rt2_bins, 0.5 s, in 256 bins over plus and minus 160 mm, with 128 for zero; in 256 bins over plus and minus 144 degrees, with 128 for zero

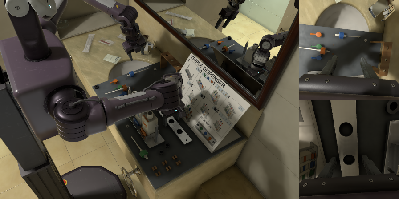R 550 -68 32, 0 0 -100, -100 0 0, 68. L 535 278 230, 23 19 -95, 97 -2 23, 60. Base. Camera 31 -716 1080, 35 58 -73, 87 -50 1

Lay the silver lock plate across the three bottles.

0 128 128 128 128 128 128 199 128 128 128 128 128 128 116 128 128 128
